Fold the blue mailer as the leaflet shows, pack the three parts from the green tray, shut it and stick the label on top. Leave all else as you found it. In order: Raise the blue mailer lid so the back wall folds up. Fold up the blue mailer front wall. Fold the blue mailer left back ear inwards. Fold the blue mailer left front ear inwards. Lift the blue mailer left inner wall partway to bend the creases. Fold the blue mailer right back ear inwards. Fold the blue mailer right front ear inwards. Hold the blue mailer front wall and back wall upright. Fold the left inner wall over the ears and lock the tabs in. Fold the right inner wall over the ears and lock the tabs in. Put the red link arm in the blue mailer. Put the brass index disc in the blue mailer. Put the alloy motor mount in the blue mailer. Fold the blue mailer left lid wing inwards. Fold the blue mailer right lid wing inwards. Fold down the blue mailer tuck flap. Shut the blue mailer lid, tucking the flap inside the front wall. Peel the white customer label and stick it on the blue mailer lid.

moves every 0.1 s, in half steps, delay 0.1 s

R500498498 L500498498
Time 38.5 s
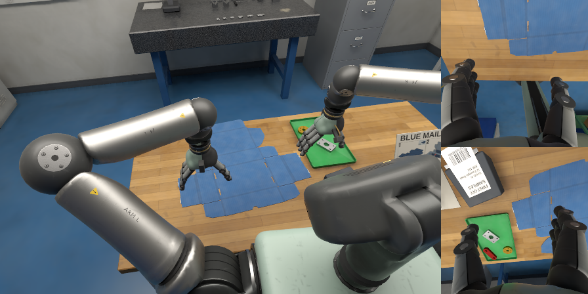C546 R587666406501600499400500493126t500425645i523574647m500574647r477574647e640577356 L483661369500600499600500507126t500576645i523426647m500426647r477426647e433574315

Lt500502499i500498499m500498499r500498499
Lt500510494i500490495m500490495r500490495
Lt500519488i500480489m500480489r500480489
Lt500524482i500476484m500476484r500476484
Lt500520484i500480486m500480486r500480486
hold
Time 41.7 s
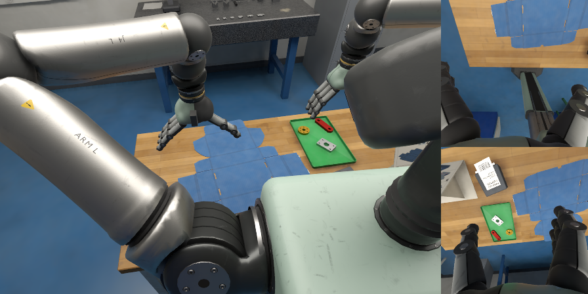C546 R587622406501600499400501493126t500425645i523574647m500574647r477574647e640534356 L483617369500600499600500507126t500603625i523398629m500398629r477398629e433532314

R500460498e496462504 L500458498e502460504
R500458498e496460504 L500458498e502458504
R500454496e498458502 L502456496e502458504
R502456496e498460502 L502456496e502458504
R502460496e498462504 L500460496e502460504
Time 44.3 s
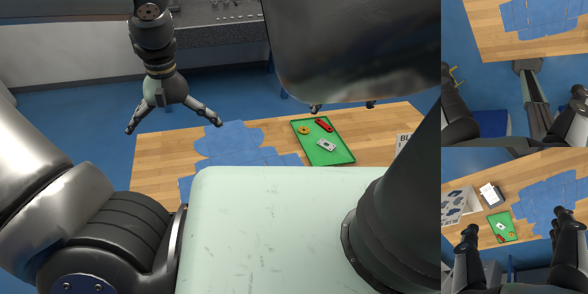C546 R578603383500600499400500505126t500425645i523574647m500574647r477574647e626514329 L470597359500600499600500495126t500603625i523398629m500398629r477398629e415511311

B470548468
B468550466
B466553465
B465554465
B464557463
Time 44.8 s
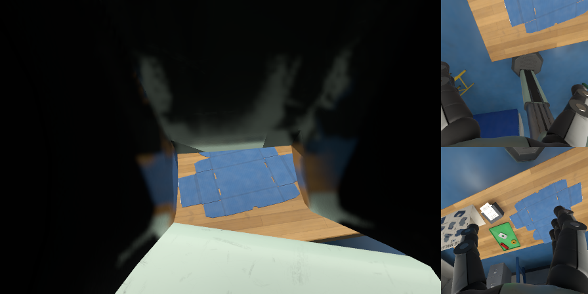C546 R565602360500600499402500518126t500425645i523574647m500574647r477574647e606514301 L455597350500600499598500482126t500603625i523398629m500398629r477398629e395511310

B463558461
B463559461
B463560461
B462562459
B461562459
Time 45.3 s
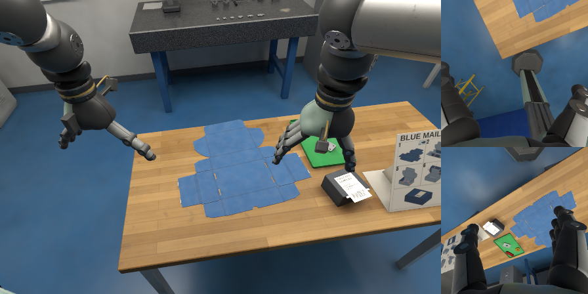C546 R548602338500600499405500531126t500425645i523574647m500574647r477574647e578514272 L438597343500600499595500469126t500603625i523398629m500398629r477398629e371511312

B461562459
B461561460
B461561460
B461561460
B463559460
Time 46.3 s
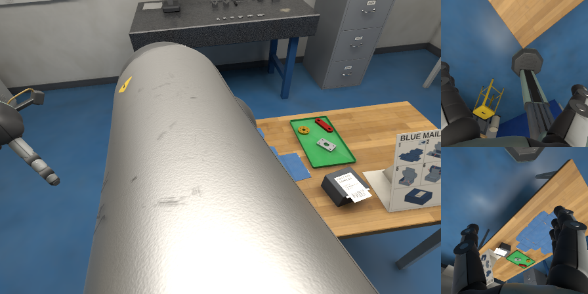C546 R498602297500600499419501559126t500425645i523574647m500574647r477574647e510514226 L395597336500600499581500441126t500603625i523398629m500398629r477398629e324511326

B470547469
B472544471
B474540474
B476536476
B479533477
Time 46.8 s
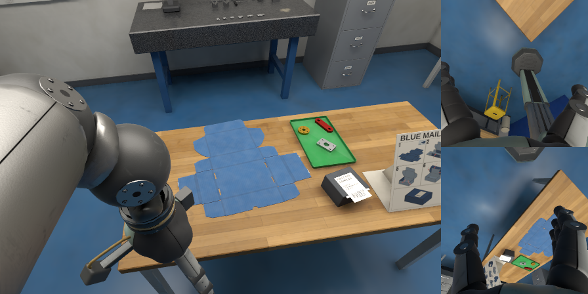C546 R479602287500600499426501567126t500425645i523574647m500574647r477574647e480514214 L381597337500600499574500433126t500603625i523398629m500398629r477398629e307511335

B481529480
B483525483
B486521486
B489517489
B491513491
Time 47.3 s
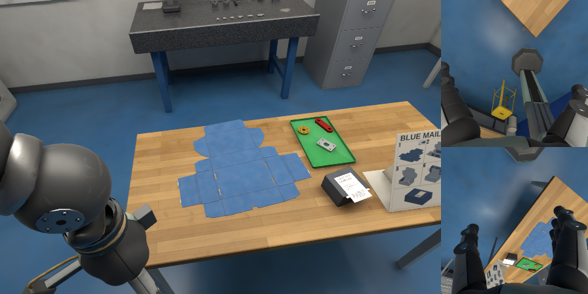C546 R465602281500600499431501573126t500425645i523574647m500574647r477574647e462514208 L371597338500600499569500427126t500603625i523398629m500398629r477398629e298511342

B494508494
B497504497
B499502499
B500503499
B500506497
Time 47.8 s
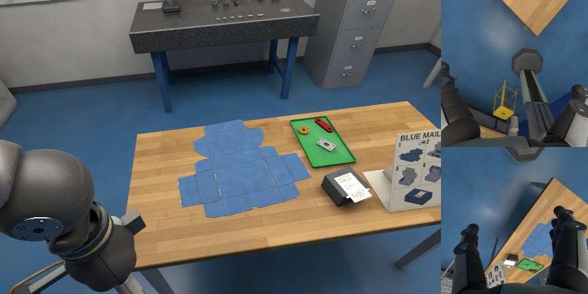C546 R463602280500600499432500574126t500425645i523574647m500574647r477574647e457514207 L369597338500600499568500426126t500603625i523398629m500398629r477398629e296511343

B500510495
B499513493
B499516492
B499518490
B499521488
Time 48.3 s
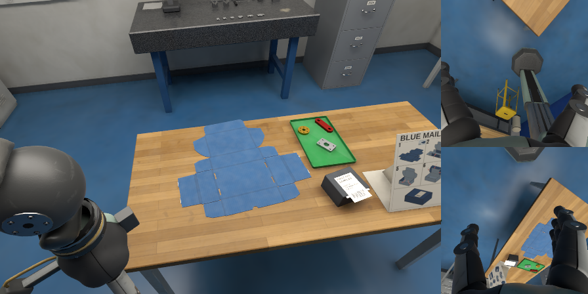C546 R460602281500600499434500575126t500425645i523574647m500574647r477574647e452514209 L368597341499600499566500425126t500603625i523398629m500398629r477398629e294511348

B498524487
B498527486
B498530484
B498532482
B498535481
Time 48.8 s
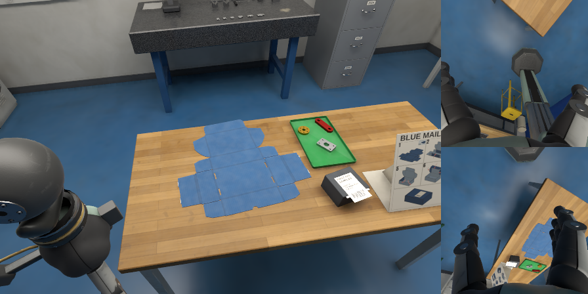C546 R452602285500600499439500579126t500425645i523574647m500574647r477574647e441514212 L364597350499600499562500421126t500603625i523398629m500398629r477398629e291511360

B498538480
B498540478
B498542477
B498546475
B498548474
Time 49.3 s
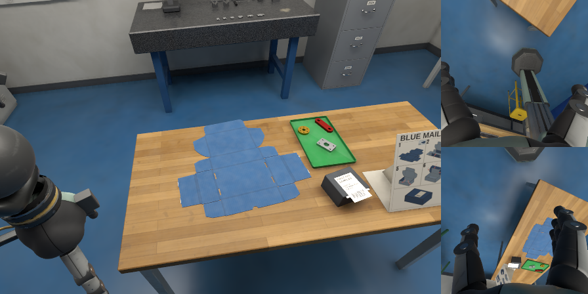C546 R442602291500600499445500584126t500425645i523574647m500574647r477574647e425514219 L359597363499600499555500416126t500603625i523398629m500398629r477398629e287511379

B498550473
B498552472
B498554471
B498555470
B497558468
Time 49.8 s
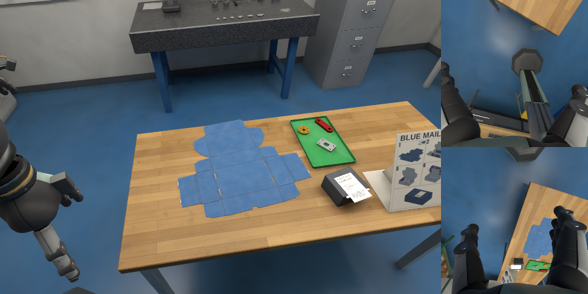C546 R429602300500600499455500589126t500425645i523574647m500574647r477574647e405514230 L354597381499600499545500411126t500603625i523398629m500398629r477398629e285511403

B497559468
B498561467
B498562466
B498564466
B497566465
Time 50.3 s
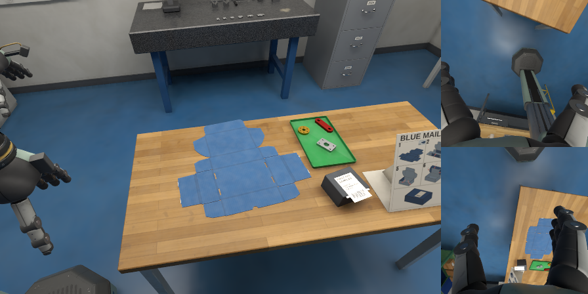C546 R415602312500600499466500594126t500425645i523574647m500574647r477574647e383514245 L351597402499600499534500406126t500603625i523398629m500398629r477398629e285511432

B497566464
B498566464
B498568463
B497569462
B497570462
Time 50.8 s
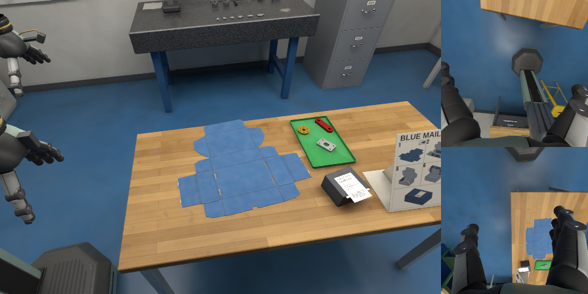C546 R402602327499600499480500598126t500425645i523574647m500574647r477574647e361514266 L351597425499600500520500402126t500603625i523398629m500398629r477398629e290511465

B498571462
B498571462
B498570462
B497570462
B497571461
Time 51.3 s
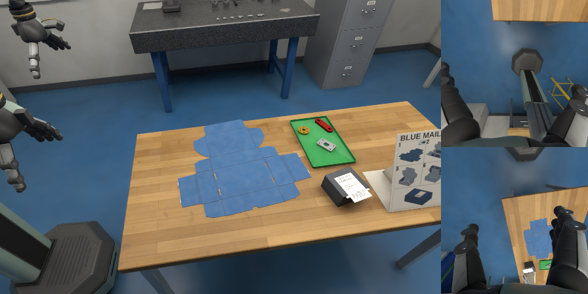C546 R391602344499600499493501600126t500425645i523574647m500574647r477574647e341514290 L354597448499600499507500400126t500603625i523398629m500398629r477398629e300511497

B498571461
B498571462
B497570462
B497568463
B498568463
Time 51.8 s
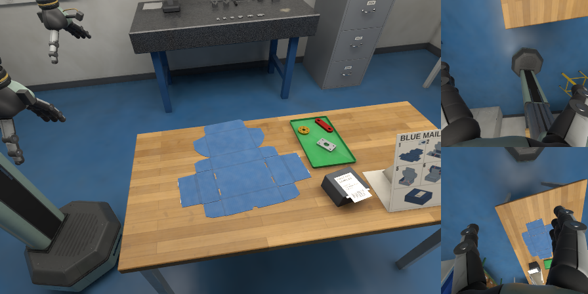C546 R381602365499600500509501600126t500425645i523574647m500574647r477574647e324514318 L362597474499600500491500400126t500603625i523398629m500398629r477398629e315511529

B498568463
B498568463
B497565465
B497565465
B498563466
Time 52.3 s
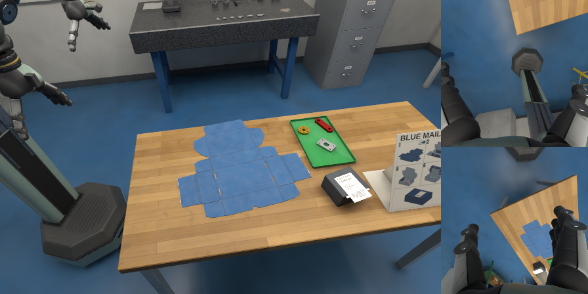C546 R376602385499600500523500597126t500425645i523574647m500574647r477574647e313514346 L372597495499600500477500403126t500603625i523398629m500398629r477398629e333511556

B498561467
B497560468
B497559468
B498557468
B498554470
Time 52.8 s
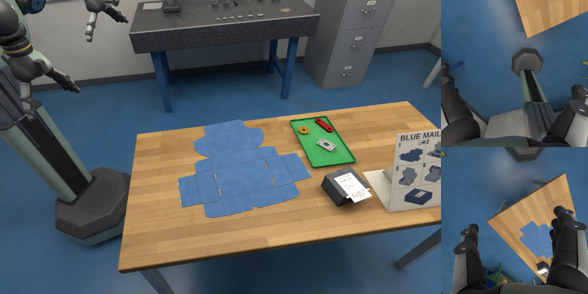C546 R373602401499600500534500594126t500425645i523574647m500574647r477574647e306514373 L382597511499600500466500406126t500603625i523398629m500398629r477398629e353511579

B498553472
B498552472
B498549473
B497547474
B497544476
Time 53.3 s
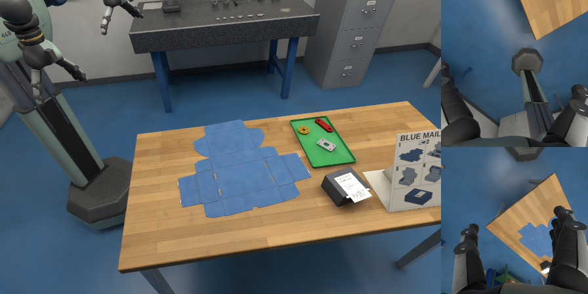C546 R373602417499600500544501590126t500425645i523574647m500574647r477574647e302514396 L393597525499600500456500410126t500603625i523398629m500398629r477398629e372511596

B498542478
B498539479
B498537480
B498534481
B499532483
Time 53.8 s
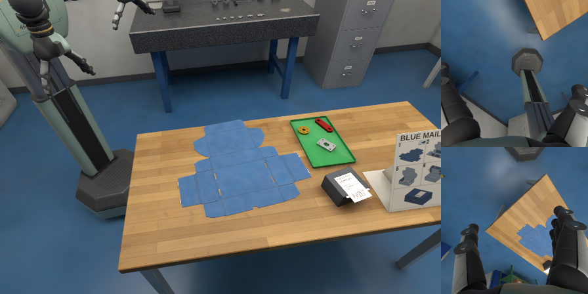C546 R374602431499600500552501585126t500425645i523574647m500574647r477574647e302514415 L404597536499600500448500415126t500603625i523398629m500398629r477398629e388511608

B499529484
B499526486
B498523488
B498520489
B499517490
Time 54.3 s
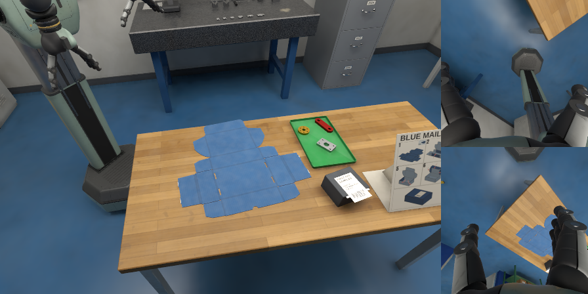C546 R375602439499600500557501582126t500425645i523574647m500574647r477574647e302514428 L411597543499600500443500418126t500603625i523398629m500398629r477398629e399511615

B500514492
B499511494
B499508496
B500505498
hold
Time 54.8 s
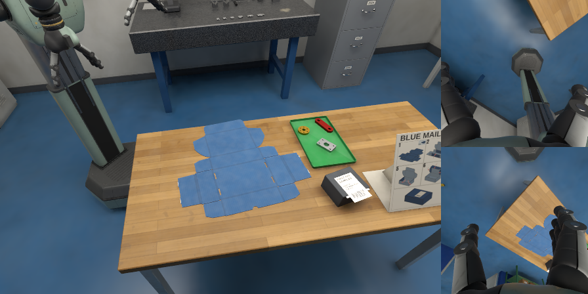C546 R376602442499600500559501581126t500425645i523574647m500574647r477574647e302514434 L414597545499600500441500419126t500603625i523398629m500398629r477398629e405511618

hold
hold
B501501499
B502504497
B505509494
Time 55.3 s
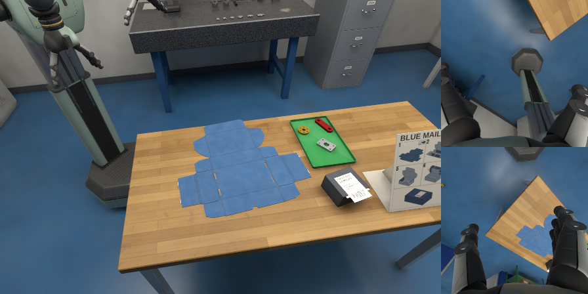C546 R375602442499600500559500580126t500425645i523574647m500574647r477574647e303514434 L414597545499600500441500419126t500603625i523398629m500398629r477398629e406511618

B509515491
B512521487
B514525484
B517529482
B520533479
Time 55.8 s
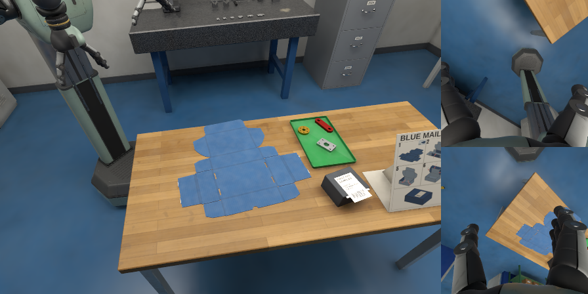C546 R381602443499600500563500578126t500425645i523574647m500574647r477574647e308514438 L425597544499600500437500422126t500603625i523398629m500398629r477398629e418511618

B523538475
B525542473
B528545471
B530549468
B532551466
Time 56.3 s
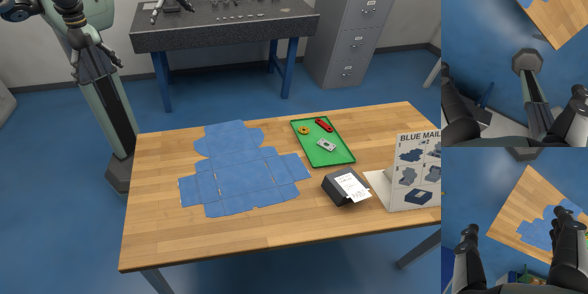C546 R394602444499600500571500571126t500425645i523574647m500574647r477574647e320514446 L448597540499600500429500429126t500603625i523398629m500398629r477398629e447511615

B534555464
B535556464
B536559462
B537560461
B538560460
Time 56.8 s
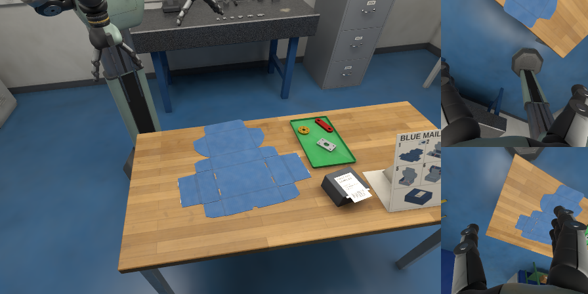C546 R412602443499600500580500560126t500425645i523574647m500574647r477574647e338514456 L479597531499600501420500440126t500603625i523398629m500398629r477398629e487511605

B539562459
B539562460
B538561461
B537560461
B537560460
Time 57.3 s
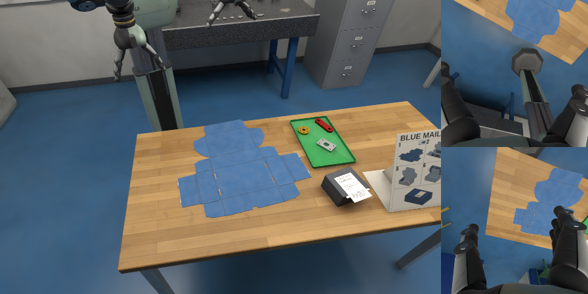C546 R431602440499600500588501547126t500425645i523574647m500574647r477574647e360514463 L511597516499600501412500453126t500603625i523398629m500398629r477398629e530511588

B536558461
B535556463
B534554465
B532552466
B530549468
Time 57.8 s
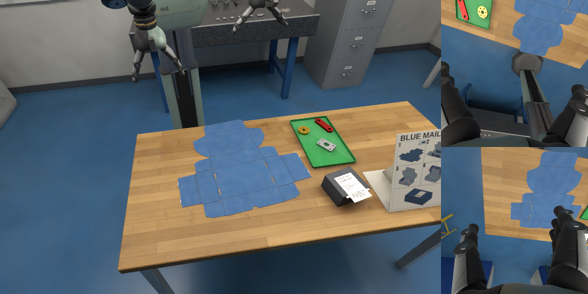C546 R448602434499600500594501534126t500425645i523574647m500574647r477574647e380514468 L537597498499600501406500466126t500603625i523398629m500398629r477398629e567511566

B528545470
B525541473
B522538476
B520534479
B517528482
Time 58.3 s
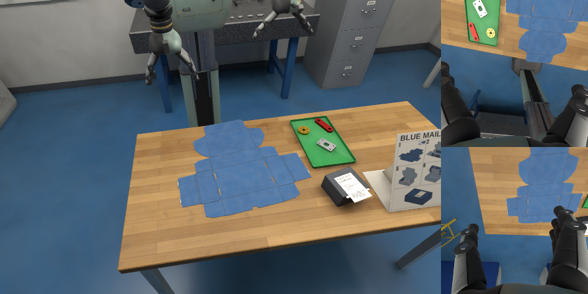C546 R459602428499600501597501524126t500425645i523574647m500574647r477574647e397514469 L555597482499600501403500476126t500603625i523398629m500398629r477398629e594511546

B515524484
B512520487
B508515490
B505509494
B503504497
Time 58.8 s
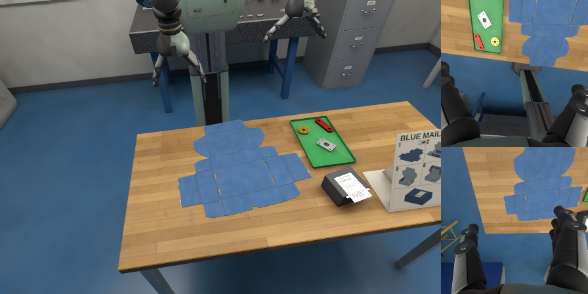C546 R465602425499600501598501519126t500425645i523574647m500574647r477574647e405514469 L564598474499600501402499481126t500603625i523398629m500398629r477398629e606511535

hold
hold
hold
hold
hold
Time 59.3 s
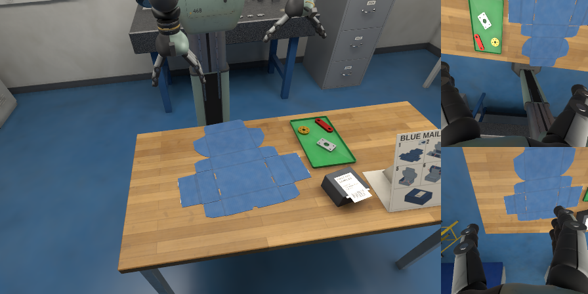C546 R464602425500600501598500519126t500425645i523574647m500574647r477574647e406514468 L563597474500600501402500481126t500603625i523398629m500398629r477398629e607511534

hold
hold
hold
R495530507499492506500t500501500i500499500m500499500r500499500 L496508481500490502500t500498502i500501501m500501501r500501501
R494566513498484514500t500504500i500496500m500496500r500496500 L497518455500476504500t500494505i500505503m500505503r500505503
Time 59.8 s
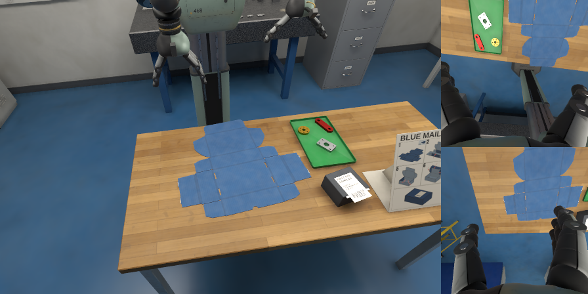C546 R465603425499600500598501519126t500425645i523574647m500574647r477574647e406514468 L563597473499600501402499480126t500603625i523398629m500398629r477398629e607511534

R494598519498474522500t500508500i500492500m500492500r500492500 L502534430501464506500t500494505i500506503m500506503r500506503
R493618525497466526500t500510500i500490500m500490500r500490500e558532466 L504546412503458508500t500494505
R496620534497462524500t500510500i500490500m500490500r500490500e564534469 L506556410503454506500t500495505i500505503m500505503r500505503
R497614544498460522500t500508499i500490499m500490499r500490499 L508562414502452504500t500498502i500501501m500501501r500501501e489550422
R498606554498458520500t500507499i500490499m500490499r500490499 L509568423500454504500t500490507i500506504m500506504r500506504e491560424
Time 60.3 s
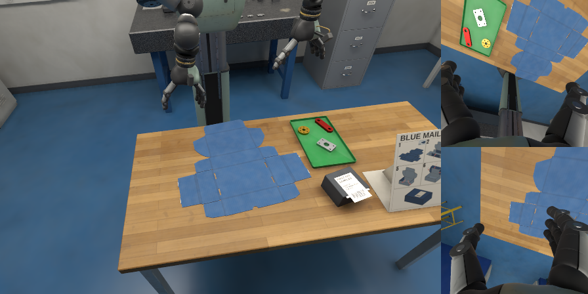C546 R463632431478598495586521547107t500436646i523561647m500561647r477561647e418521461 L564610452493600503416496446126t500596631i523405633m500405633r477405633e603516517

R501602561498456516500t500506500i500489500m500489500r500489500 L510576427500454502500t500497502i500500499m500500499r500500499
R507596563501454512500t500507500i500489500m500489500r500489500 L514584429502454500500t500492505i500503502m500503502r500503502e486570430
R508592567501452510500t500508500i500489500m500489500r500489500e549574473 L514590431502452500500t500502498i500500499m500500499r500500499e486580432
R514586570501452506500t500509500i500488500m500488500r500488500e545578477 L517596440500454498500
R517582578504452502500t500509500i500489500m500489500r500489500 L518602446500454498500
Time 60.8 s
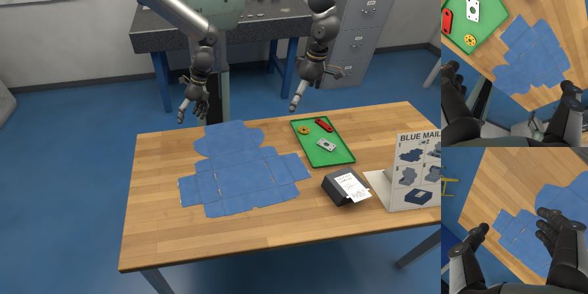C546 R465659448470594483554531578082t500445645i523545646m500545646r477545646e435536453 L568633431491600502448497415126t500590635i523409635m500409635r477409635e600534498

R522574589504452500500t500509500i500495500m500495500r500495500e555570492 L517606454500454496500
R527566596504450496500t500510500i500496500m500496500r500496500e543582493 L520610462500454496500i500499500m500499500r500499500
R531558600505450493500t500510500e544578499 L522612470501454494500t500501500
R534552607507452489500t500499500i500499500m500499500r500499500e553566508 L521616476499456494500
R539542613508452487500t500506499i500495499m500495499r500495499 L520618484499456494500
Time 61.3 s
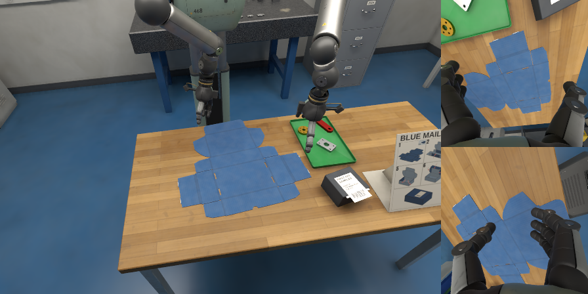C546 R474679473483596476512526596061t500458645i523536647m500536647r477536647e450557451 L574664419494600501490500401126t500594633i523408635m500408635r477408635e593555486

R539532613508456485500t500501499i500499500m500499500r500499500e543566513 L521614492499458492500
R535522599508464485500t500505499e519568508 L516596500499466492500
R525514577506472485500t500505499i500499500m500499500r500499500e511552509 L509572505499474494500
R511506544503484490500t500513498i500494499m500494499r500494499e504524502 L504536504498486496500
Rt500502500i500501500m500501500r500501500e494508499 L500508502
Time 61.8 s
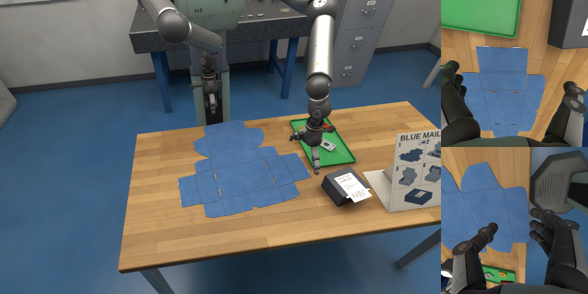C546 R484686498504598479482521596055t500462644i523534646m500534646r477534646e461574455 L579690418500600501522501402126t500594633i523408635m500408635r477408635e585576481

R498498502t500499501
hold
hold
hold
L498496504
R496498504 L495494506
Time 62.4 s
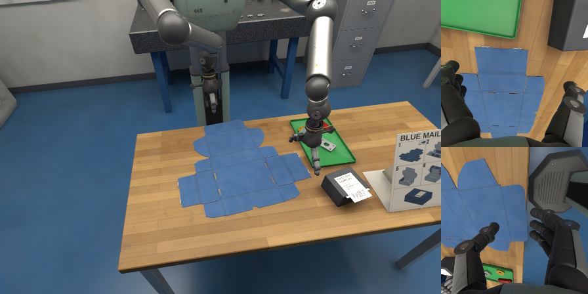C546 R484686498504598480482521596054t500463645i523535646m500535646r477535646e461575455 L579691418500600500522500402126t500594633i523408635m500408635r477408635e585577481

hold
hold
hold
L495512507
L492530513500498500500
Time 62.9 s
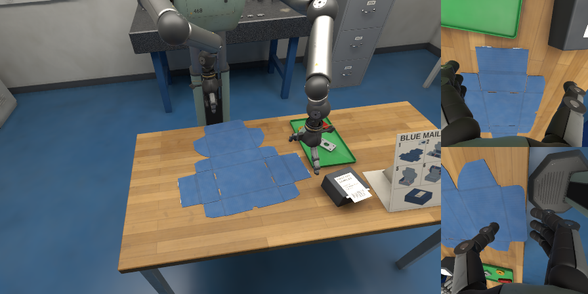C546 R484686498504598480482521596055t500463645i523535646m500535646r477535646e461575455 L579691418500600500522500402126t500594633i523408635m500408635r477408635e585576481

L492546519
L491556525
L489560527500498500500
L489560525
L490548521
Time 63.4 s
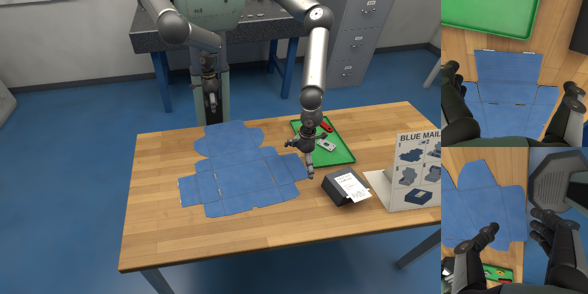C546 R484686498504598480482521596055t500463645i523535646m500535646r477535646e461575455 L577705424500600500524500403126t500594633i523408635m500408635r477408635e584585482

L494536517498498500500
L497528510
L498524504
L496516502
L498508502
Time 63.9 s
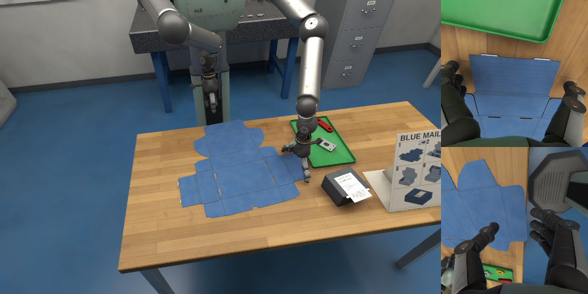C546 R484686498504598480482521596055t500463645i523535646m500535646r477535646e461575455 L576715426500600500525500403126t500594633i523408635m500408635r477408635e582592483

L498504502
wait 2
Lt500498502i500501501m500501501r500501501
Lt500494504i500505503m500505503r500505503
Lt500491507i500508506m500508506r500508506
L500496504t500492505i500511507m500511507r500511507
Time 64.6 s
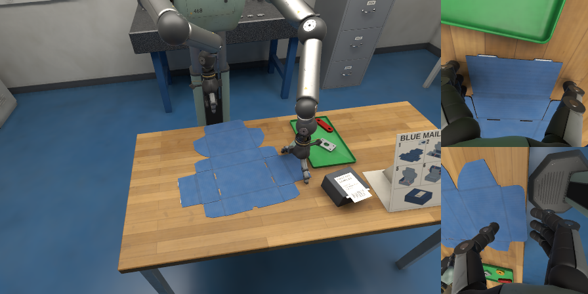C546 R484686498504598480482521596055t500463645i523535646m500535646r477535646e461575455 L576716426500600500525500403126t500592634i523409636m500409636r477409636e581594483

Li500507505m500507505r500507505
Lt500493504i500506504m500506504r500506504
Lt500496502i500505503m500505503r500506503
L498502500t500497502i500505503m500505503r500506503
Li500504502m500504502r500504502
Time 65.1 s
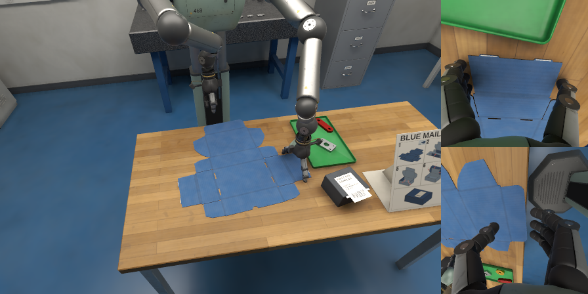C546 R484686498504598480482521596055t500463645i523535646m500535646r477535646e461575455 L576715427500600500525500403126t500584640i523416641m500416641r477416641e581593483

Lt500486506i500510504m500510504r500509504
Lt500473509i500517506m500517506r500516506
Lt500471510i500518507m500518507r500517507
Lt500479507i500512505m500513505r500514506
Lt500485505i500508503m500510504r500511504
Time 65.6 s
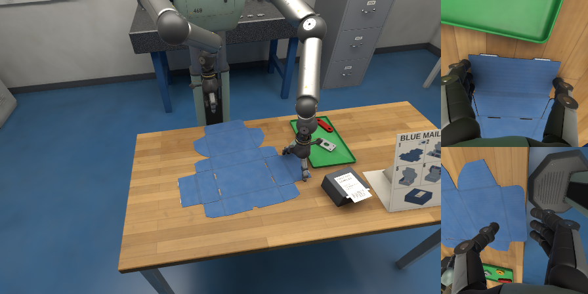C546 R483686498504598480482521596055t500463645i523535646m500535646r477535646e461575455 L576715426500600500525500403126t500578643i523421643m500421643r477420642e581593483

L498508502t500491503i500505502m500507503r500508503
Lt500496502i500503501m500504502r500505502
L498506502t500501500i500501500m500502501r500503501
Lt500501499i500500501m500501500r500502501
Lm500501501
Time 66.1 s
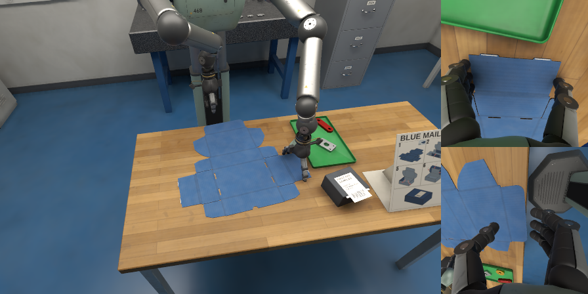C546 R484686498504598480482521596055t500463645i523535646m500535646r477535646e461575455 L576715426500600500525500403126t500580642i523421643m500420643r477419642e581593483

hold
Lt500499501i500502501m500503502r500504502
L496504504m500504502
L487504509498502500500t500498502
L475504511t500497502i500502501
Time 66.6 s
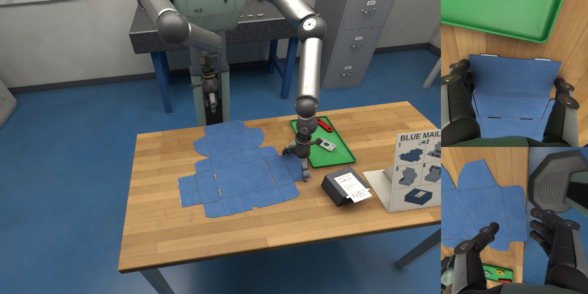C546 R484686498504598480482521596055t500463645i523535646m500535646r477535646e461575455 L575715426500600500524500403126t500581641i523420643m500420643r477419642e581593483

L462506516498502500500t500495502r500503502
L453506521498504500500i500502501r500503502
L455506521t500495502
L464506516500502500500
L479506510
